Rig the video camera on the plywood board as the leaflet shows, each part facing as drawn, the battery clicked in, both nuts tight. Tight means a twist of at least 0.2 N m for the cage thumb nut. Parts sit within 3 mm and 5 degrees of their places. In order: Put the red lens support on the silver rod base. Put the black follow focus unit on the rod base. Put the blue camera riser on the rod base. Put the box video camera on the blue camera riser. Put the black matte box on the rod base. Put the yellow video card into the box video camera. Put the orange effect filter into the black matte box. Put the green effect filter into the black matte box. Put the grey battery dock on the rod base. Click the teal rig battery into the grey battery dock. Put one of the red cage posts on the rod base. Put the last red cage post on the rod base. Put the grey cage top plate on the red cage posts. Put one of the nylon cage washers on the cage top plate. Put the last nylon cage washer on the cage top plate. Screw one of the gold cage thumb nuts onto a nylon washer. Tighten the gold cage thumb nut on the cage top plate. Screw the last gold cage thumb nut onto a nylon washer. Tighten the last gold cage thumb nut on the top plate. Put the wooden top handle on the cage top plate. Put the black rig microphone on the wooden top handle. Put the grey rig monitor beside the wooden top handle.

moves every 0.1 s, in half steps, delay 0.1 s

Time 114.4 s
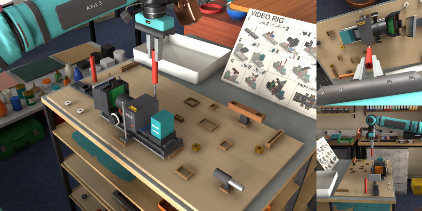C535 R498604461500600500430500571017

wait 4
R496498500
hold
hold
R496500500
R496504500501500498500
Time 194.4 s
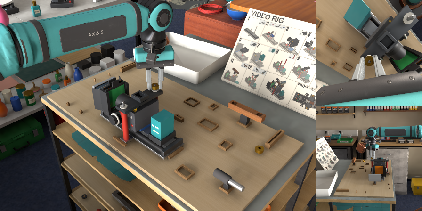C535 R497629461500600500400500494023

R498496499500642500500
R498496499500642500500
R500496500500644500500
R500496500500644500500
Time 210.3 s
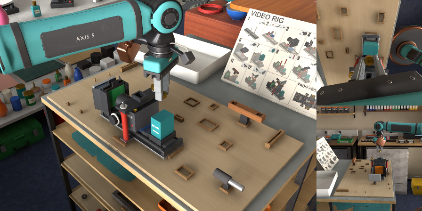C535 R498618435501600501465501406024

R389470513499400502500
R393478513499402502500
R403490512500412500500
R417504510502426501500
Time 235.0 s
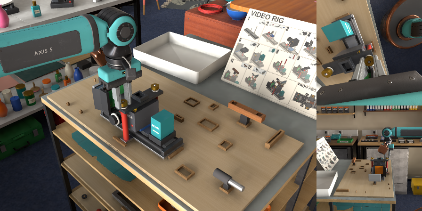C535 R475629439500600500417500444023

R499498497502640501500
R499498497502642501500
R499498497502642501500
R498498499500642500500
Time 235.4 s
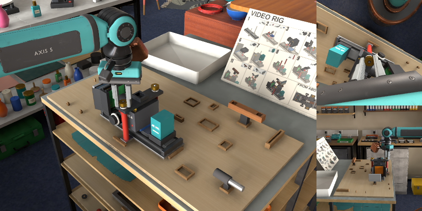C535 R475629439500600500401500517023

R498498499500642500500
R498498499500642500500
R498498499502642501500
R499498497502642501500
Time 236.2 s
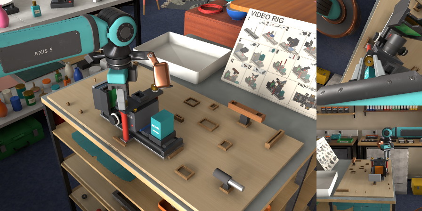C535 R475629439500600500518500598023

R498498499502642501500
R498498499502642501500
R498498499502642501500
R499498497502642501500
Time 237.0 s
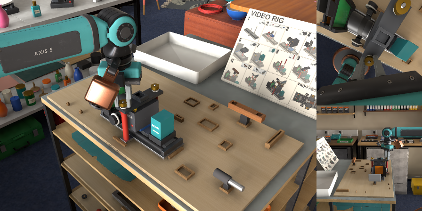C535 R475629439500600500598500482023

R498498499502576501500
hold
hold
hold
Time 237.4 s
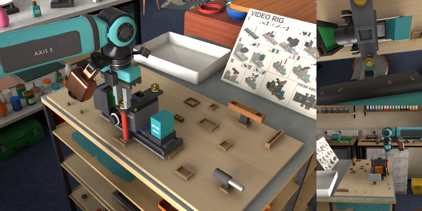C535 R475630439500600500577500436023

hold
R499498497502500501510
hold
R499498497500494500500
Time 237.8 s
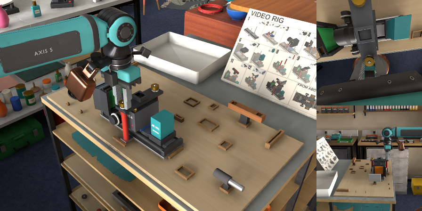C535 R475630439500600500576500435033

R498496499500456500500
R498496499500414500500
R498498499500378500500
R498498499501364498500
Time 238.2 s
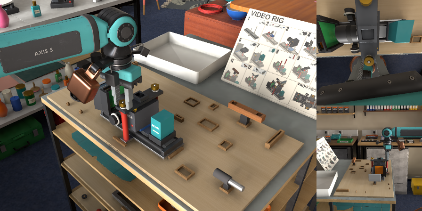C535 R475629439500600500590500457033

R498498499501360498500
R498498499501358498500
R498498499499358497500
R498498499499358497500
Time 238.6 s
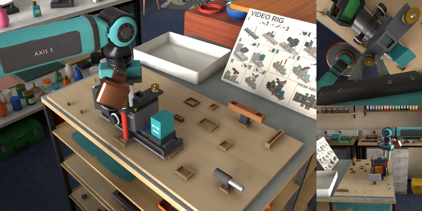C535 R475629439500600501597500523033

R498498499499358497500
R496498498501358498500
R498498499500358500500
R499498497500360500500
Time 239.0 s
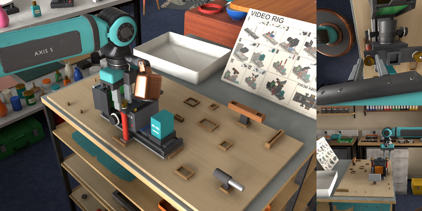C535 R475629439500600500552500585033

R499498497501360498500
R499498497501360498500
R496498498501358498500
R498498499501358498500
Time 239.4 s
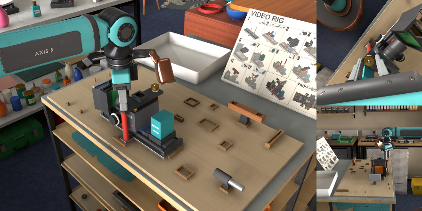C535 R475629439500600500477500597033

R498498499500358500500
R498498499500358500500
R498498499500358500500
R498498499501358498500
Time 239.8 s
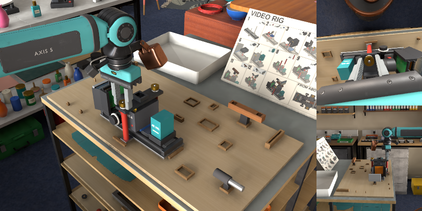C535 R475629439500600500410500544033

R499498497500360500500
R499496497500360500500
R499498497500360500500
R498498499500366500500
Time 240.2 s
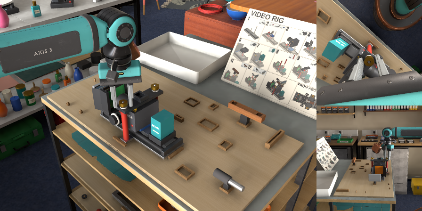C535 R475629439501600500403501477033

R498498499500402500500
R498498499500444500500
hold
R499498497500496500467
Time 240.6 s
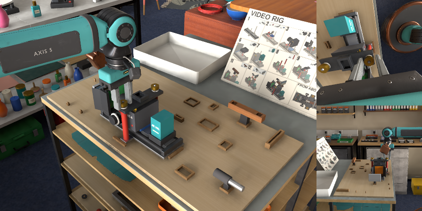C535 R475629439500600501434501425033

R498498499500500500500
hold
hold
R498498499500508500500
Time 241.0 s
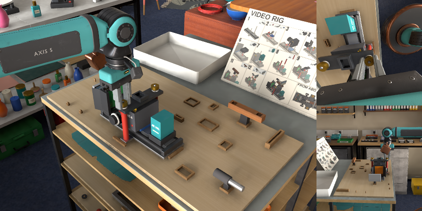C535 R475629439500600501435501424023

R498498499500546500500
R498498499500590500500
R498498499500626500500
R498498499502642501500
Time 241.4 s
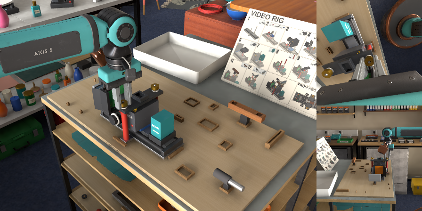C535 R475630439501600500412501453023

R498498499502646501500
R498498499502648501500
R498498499502648501500
R498498499502648501500
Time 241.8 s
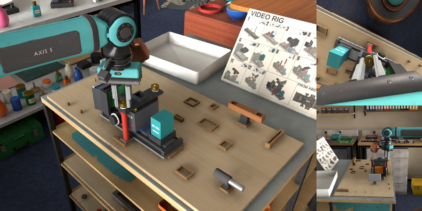C535 R475630439501600500402500522023

R498498499502648501500
R498498499502648501500
R498498499502648501500
R498498499502648501500
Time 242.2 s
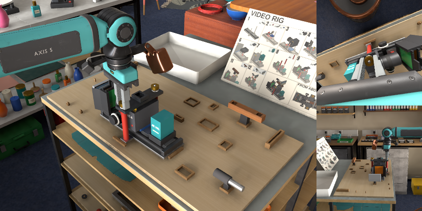C535 R475630439500600500450500586023

R498498499502648501500
R498498499502648501500
R499498497502648501500
R499498497502648501500
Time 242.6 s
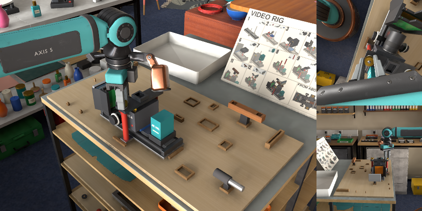C535 R475630439500600500529500596023

R499498497502648501500
R499498497502648501500
R499498497502648501500
R499498497500642500500
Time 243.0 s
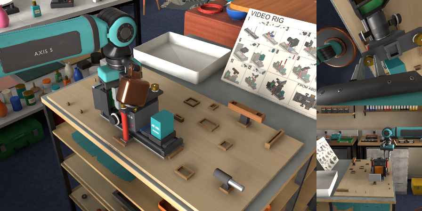C535 R475630439500600500590500545023

R499498497500604500500
R499498497500560500500
hold
hold
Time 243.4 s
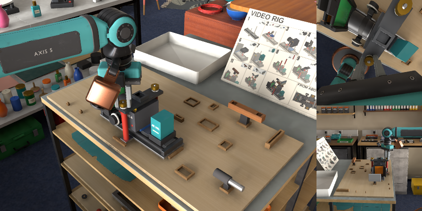C535 R475630439500600500600500493023

hold
R498498499500506500500
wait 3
R498498499500504500510
R498498499500504500507
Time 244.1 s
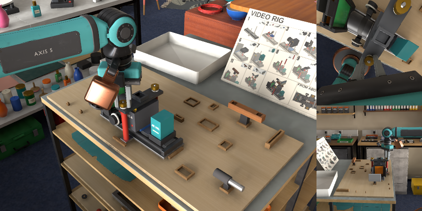C535 R475630439500600500600500492023

hold
hold
hold
hold
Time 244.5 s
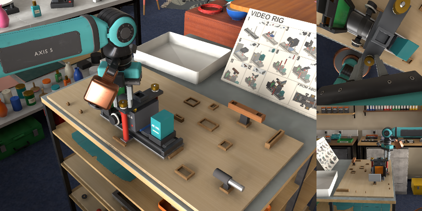C535 R475630439500600500600500490030

R498472499
R504450500500498500500
R539436507500490500500
R580446516500478500500
R625468526500468500500
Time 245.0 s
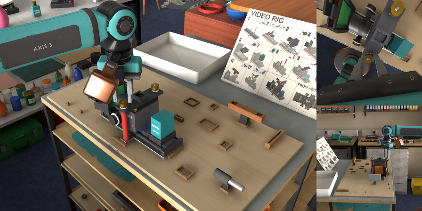C535 R477623439500600500600500492030

R651490531500460500503
R664508533500458500500
R668518533500456500503
R668524533501456498500
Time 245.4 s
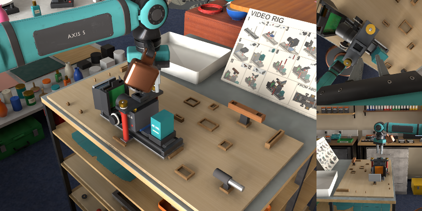C535 R497620443500600500599500510033

R666530532501456498503
R665534534501456498500
R665538534501456498500
R665540536499456497500
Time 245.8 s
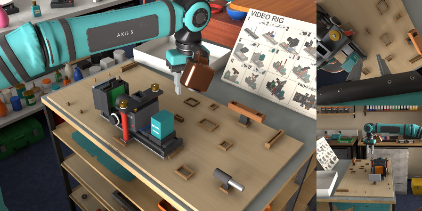C535 R524625449499600501594500534039

R663544535499456497500
R655548533499458497500
R647552531501462498500
R627554525501466498500
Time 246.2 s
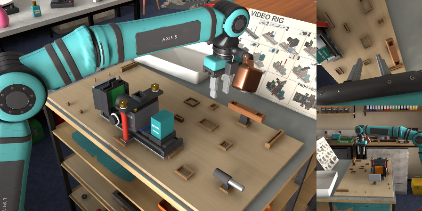C535 R553633455499600500581501558039

R604556522501472498500
R571554515501480498500
R543548509
R519532503
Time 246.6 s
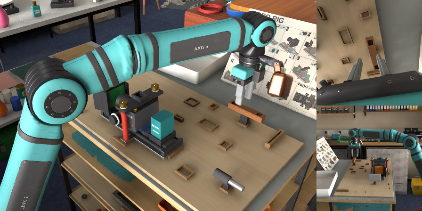C535 R568640458499600500572500569039

hold
hold
R498500499
hold
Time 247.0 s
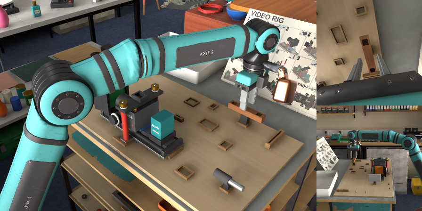C535 R571645458500600500571500570039

hold
R498518499
R498536499498498499500
R498548499
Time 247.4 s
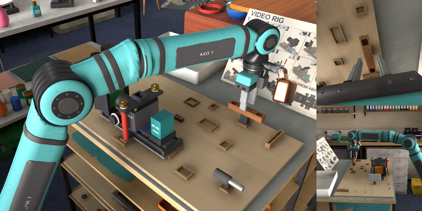C535 R571645458500600500571500570039

R498542499
R496526498500500500500
hold
hold
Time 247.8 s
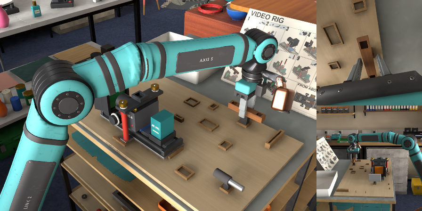C535 R571653458500600500571500571039

R497498501500500500461
hold
hold
hold
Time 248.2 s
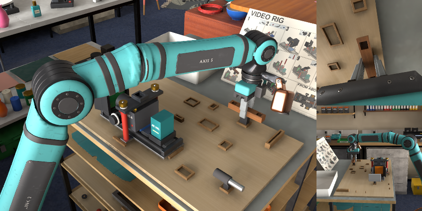C535 R571653458500600500571500571024

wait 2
R498476499
R494452499
R471420496
R441400491
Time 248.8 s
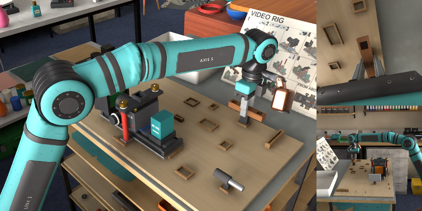C535 R571651459500600500571500571023

R405392487
R376396486
R356408484
R346416483
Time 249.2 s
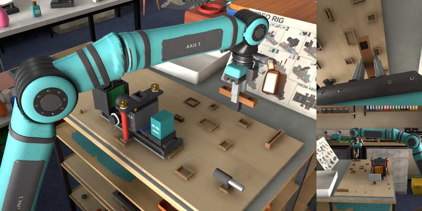C535 R559636457500600500571500571023

R342424481
R339428482
R338434481
R338438481
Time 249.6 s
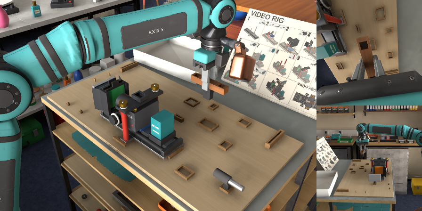C535 R535624455500600500571500571023

R337446483
R339452482
R348462482
R364474484
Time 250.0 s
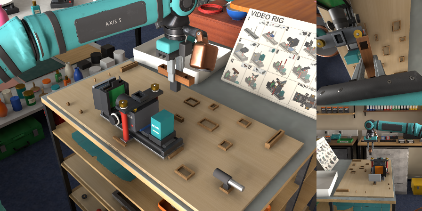C535 R510615452500600500571500571023

R385490486
R408508489
R440522493
R468528496
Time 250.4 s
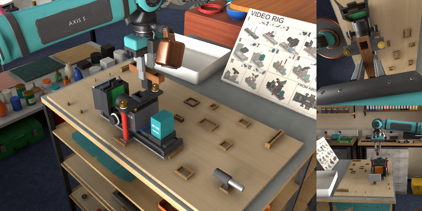C535 R490613450500600500571500571023

R488522498
hold
hold
hold
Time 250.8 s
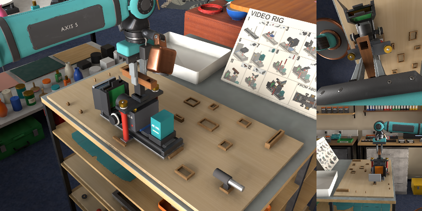C535 R486617450500600500571500571023

R498498499
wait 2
R498502499
R498506499501502498500
R498510499
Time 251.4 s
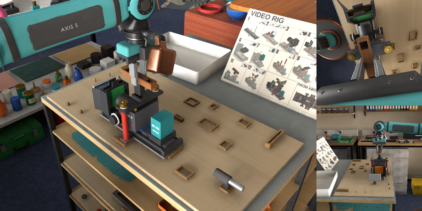C535 R486617450500600500571500571023

R498510499
R498512499
R498514499
R498514499
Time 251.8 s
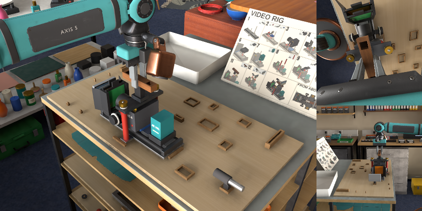C535 R486619450500600500571500570023

R498512499
hold
hold
hold
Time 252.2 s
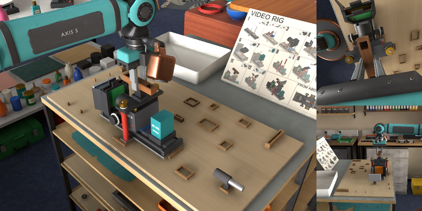C535 R486621450500600500571500570023

R498500499500500500510
R498500499500500500506
hold
R496498498
hold
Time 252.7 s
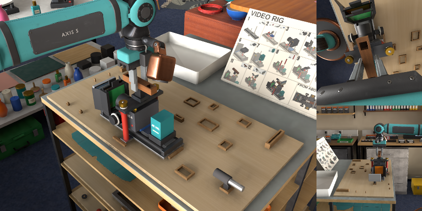C535 R486622450500600500571500570029

hold
R498474499
R499450497
R500422496
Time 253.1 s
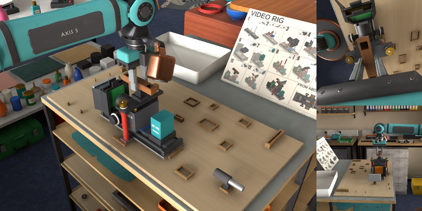C535 R486620450500600500571500570029

R506412489
R523426474
R543452453
R568484428
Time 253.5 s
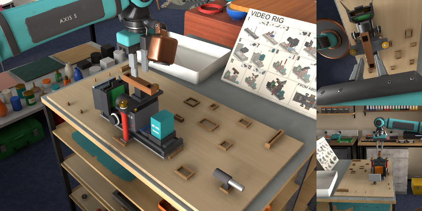C535 R488608448500600500571500570029

R585506409500500500503
R597524395
R605538388500500500503
R607550385
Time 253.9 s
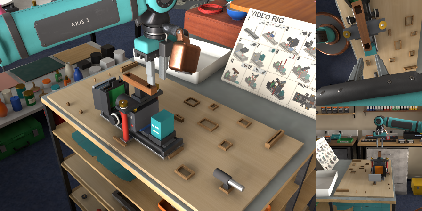C535 R504610432500600501571500570035

R610556384498500499504
R609564386
R606570387
R602576389
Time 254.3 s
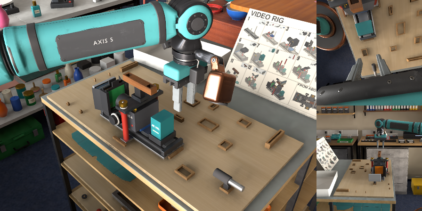C535 R519618416499600501571500570039

R601584393
R592590400
R585594409
R566592427
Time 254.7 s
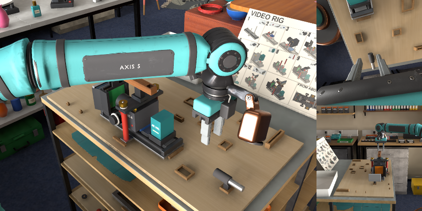C535 R535631400499600500571500570039

R550588445
R530576466
R515562481
R505538491
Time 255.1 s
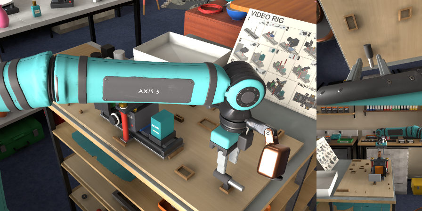C535 R543645391500600500571500570039

hold
hold
hold
hold
R497518501
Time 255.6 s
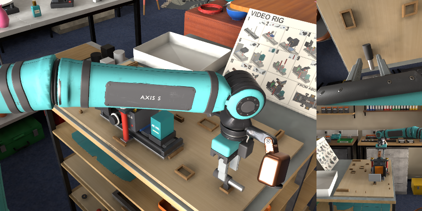C535 R544649390500600500571500570039

R496536500
R496546500
R496540498
R498524499
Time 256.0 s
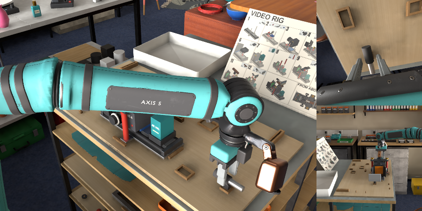C535 R543654390500600500571500570039

R498512499
hold
R498498499502500501461
hold
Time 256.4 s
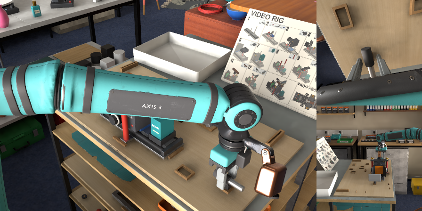C535 R543657390500600500571500570037

hold
hold
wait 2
R496478500
R495454502
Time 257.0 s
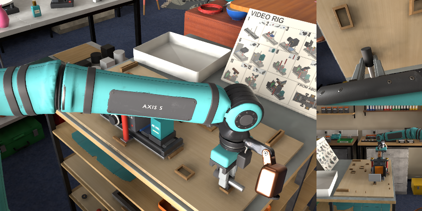C535 R543657390499600500571500570022

R484420512
R473398524
R453382545
R435380563
